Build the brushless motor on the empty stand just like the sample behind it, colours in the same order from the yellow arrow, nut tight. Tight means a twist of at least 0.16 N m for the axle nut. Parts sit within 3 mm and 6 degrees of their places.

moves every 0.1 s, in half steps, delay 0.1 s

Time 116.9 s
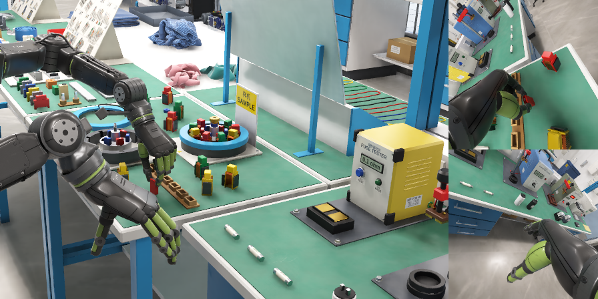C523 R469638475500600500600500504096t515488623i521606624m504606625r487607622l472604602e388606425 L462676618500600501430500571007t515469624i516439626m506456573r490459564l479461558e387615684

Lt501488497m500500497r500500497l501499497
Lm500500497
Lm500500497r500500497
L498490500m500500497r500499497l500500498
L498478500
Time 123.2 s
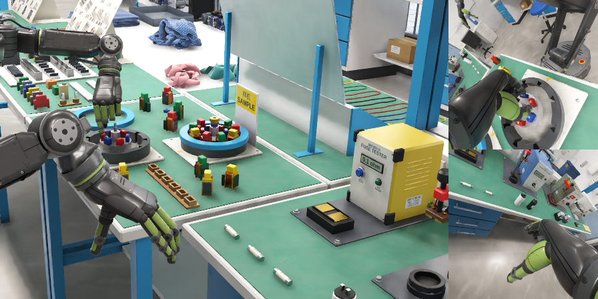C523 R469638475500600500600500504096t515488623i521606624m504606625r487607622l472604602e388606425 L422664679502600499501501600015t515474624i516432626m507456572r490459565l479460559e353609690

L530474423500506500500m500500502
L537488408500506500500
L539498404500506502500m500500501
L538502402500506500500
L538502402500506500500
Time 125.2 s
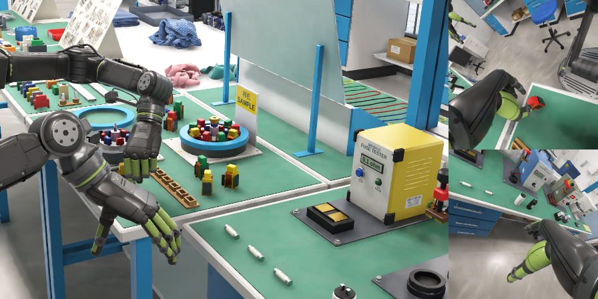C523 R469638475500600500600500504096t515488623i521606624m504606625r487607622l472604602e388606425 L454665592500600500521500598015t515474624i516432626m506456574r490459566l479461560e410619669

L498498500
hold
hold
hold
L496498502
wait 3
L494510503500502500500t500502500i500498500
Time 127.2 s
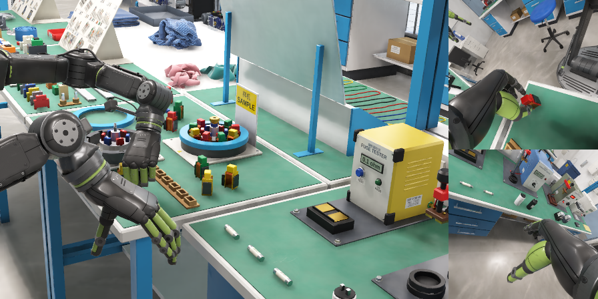C523 R469638475500600500600500504096t515488623i521606624m504606625r487607622l472604602e388606425 L453670592500600500522500598012t515472625i515435626m506456574r490459566l479461560e409621669

Lt500496500i501507500
Lt500495500i501507500
Lt500499500i500504499
Lt500495498i501507497m500500499l500500499
Lt501491497i502511496m500500497r500500497l501500498
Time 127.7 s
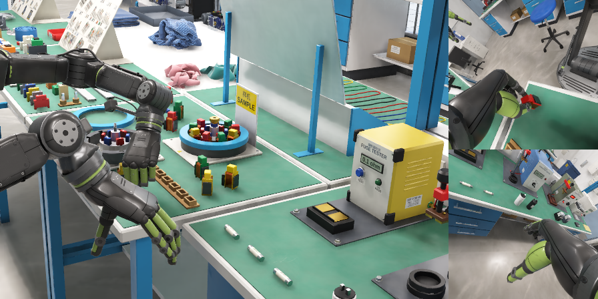C523 R469638475500600500600500504096t515488623i521606624m504606625r487607622l472604602e388606425 L453670592500600500522500598005t515468625i516440627m506456574r490459566l479461560e409621669

Lt501487496i502513496l501500497
Li502512496m500500497
Lm500500497r500500497l501500497
Lm500500497
Lm500500497r500500497l501500497
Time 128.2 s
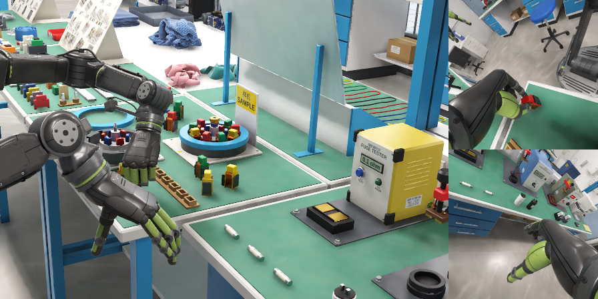C523 R469638475500600500600500504096t515488623i521606624m504606625r487607622l472604602e388606425 L453671592500600500522500598004t515468624i516442626m506456570r491460562l479461556e409621669

hold
Lm500500497r499500497l500500498
hold
hold
L496496502m500500497r500499498l500499499
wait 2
Lt502487496m500499498r500499499l500499499
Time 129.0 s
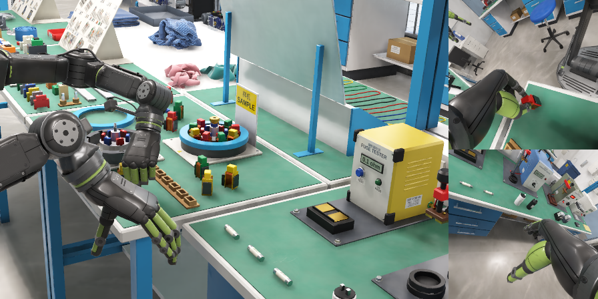C523 R469638475500600500600500504096t515488623i521606624m504606625r487607622l472604602e388606425 L453670592500600500522500598004t515468624i516442626m506456564r490459557l479460552e409621669

hold
L499484506
L497462512t501488497r500499499l500499499
L493446535500496500500
L489442567500492500500e463464536
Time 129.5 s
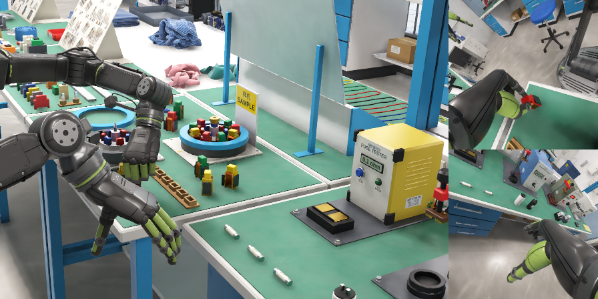C523 R469638475500600500600500504096t515488623i521606624m504606625r487607622l472604602e387606425 L453667593500600500522500598005t515468624i516442626m506455562r490458556l478459551e408620670

L487444592500488500500
L486450600500488500500
L486454604500488500500
L486456606500488502500
L486466606500488502500
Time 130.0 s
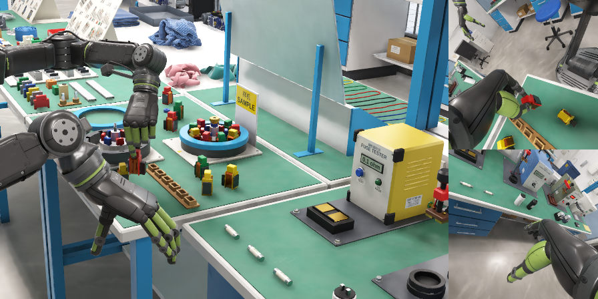C523 R469638475500600500600500504096t515488623i521606624m504606625r487607622l472604602e387606425 L451654616501600500512500599005t515468625i516442626m506455562r490458556l478459551e395613681

L485480608500488500500e446488523
L485492612500488500500e444488522
L485496612502488500500e449488517
L485496612502486502500
L485496610500486502500
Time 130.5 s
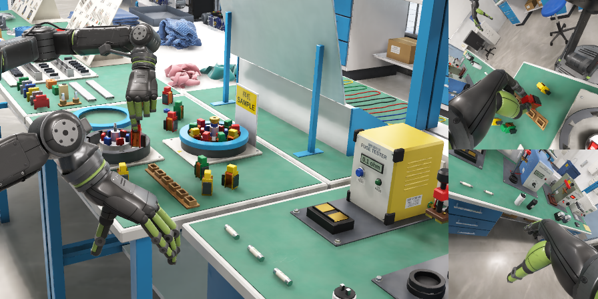C523 R469638475500600500600500504096t515488623i521606624m504606625r487607622l472604602e388606425 L448649646500600500501500600005t515468625i516442626m506455562r490458556l478459551e380610687

L485498610500488500500
L485498610502488500500
L488502602502488500500
L490514581502490500500
L493530555502494500500t502487496i502511496r499499500
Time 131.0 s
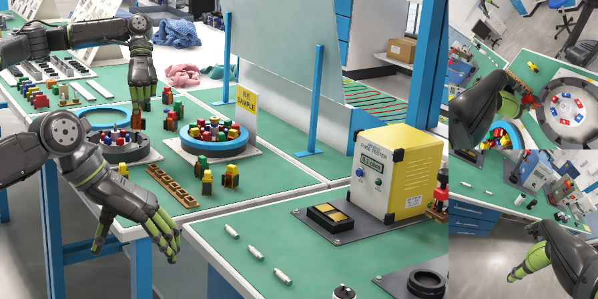C523 R469638475500600500600500504096t515488623i521606624m504606625r487607622l472604602e388606425 L445649675500600499489501599005t515468625i516442626m506455562r490458556l478459551e374610689

L495544527
L499540506
L500518500
L500500498500498500500
L498496498
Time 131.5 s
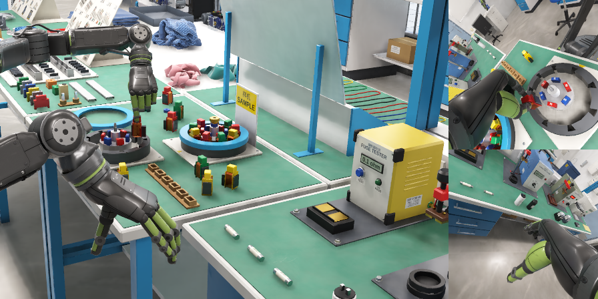C523 R469638475500600500600500504096t515488623i521606624m504606625r487607622l472604602e388606425 L445658683500600500486500599004t516468624i516442626m506455562r490457556l478459551e374612688

hold
hold
hold
L500496496
hold
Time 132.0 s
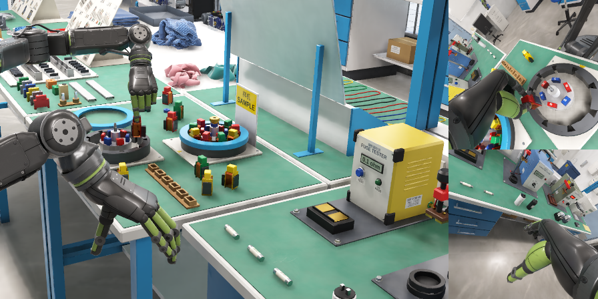C523 R469638475500600500600500504096t515488623i521606624m504606625r487607622l472604602e388606425 L445658683500600500485500599004t516468624i516442626m506455562r490457556l478459551e374612688

hold
hold
L500502498502498496500
L500508498501494494500
L498512498
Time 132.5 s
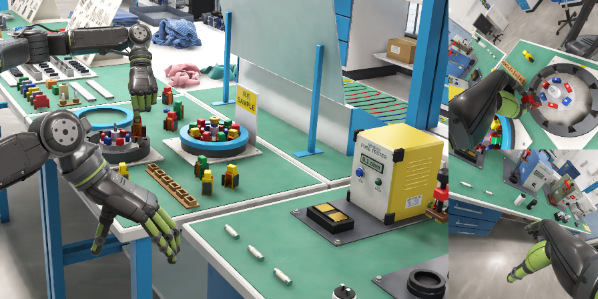C523 R469638475500600500600500504096t515488623i521606624m504606625r487607622l472604602e388606425 L445659682501600500485500599004t516468624i516442626m506455562r490457556l478459551e373612689

L498516498500498498500
L498524500
L500528500e500498500
L500528500e504502500
L500522500e498506498
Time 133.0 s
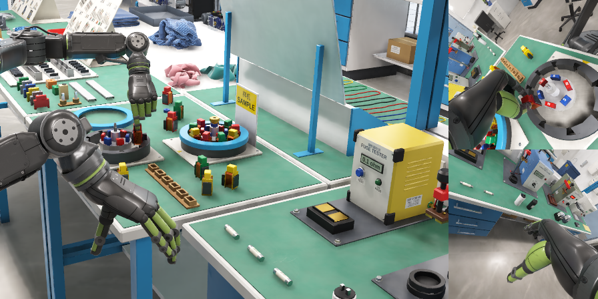C523 R469638475500600500600500504096t515488623i521606624m504606625r487607622l472604602e388606425 L445665682503600500482501598004t516468624i516442626m506455562r490457556l478459551e372613689

L498514498
hold
L498498498
hold
hold
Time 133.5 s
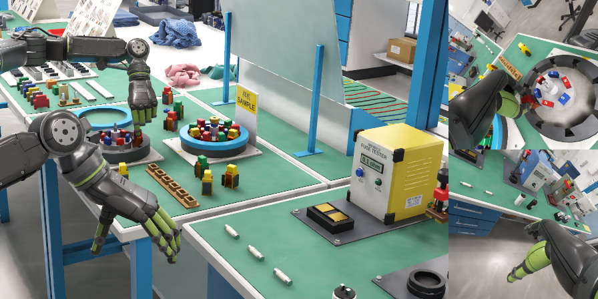C523 R469638475500600500600500504096t515488623i521606624m504606625r487607622l472604602e388606425 L445668682503600500482501598004t516468624i517442626m506455562r490457556l478459551e372614689

hold
L498498500t501494498i500506498
L498496502t501500500i500501500
L498490502t500502500i500498500
L500482500t500504500i500496500
L502466496500498500500t500507500i500491499m500500502r500501502l500501501
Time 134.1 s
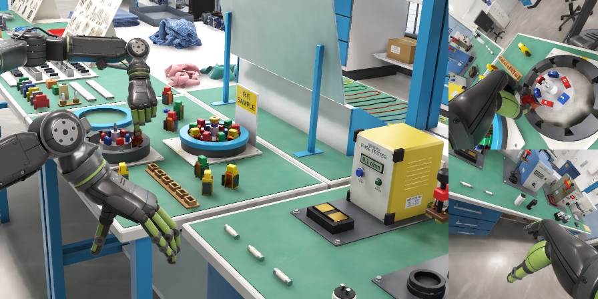C523 R469638475500600500600500504096t515488623i521606624m504606625r487607622l472604602e388606425 L445668683503600500482501598007t516469625i516440626m506455562r490457556l478459551e372614689

L505454491500494500500i499491499m500503504r500500504l501502505
L520458474500484500500t500502500i499495500m500501505r500501504l500501504
L536472454500472500500i499499500m500502508r500502506l501502504
L554486434498460500500t499499500m500500506r500502505l501501504
L563496425498452500500m500500505r500501504l501501504
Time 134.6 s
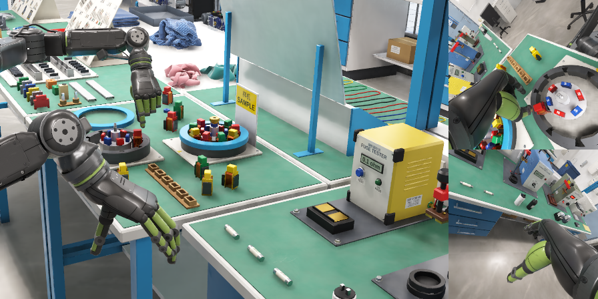C523 R469638475500600500600500504096t515488623i521606624m504606625r487607622l472604602e388606425 L449659677503600500471500596015t516475624i515431626m506457568r490458561l478460555e371612689

L566500419500450500500i500501500m500500502l500499503e516498496
L566502419500450500500m500500502r500500502l500500501e526492495
L566502419498450500500m500499502l500500501e531494493
L566502419498450500500m500499502e545504487
L566500419500450498500e549496485
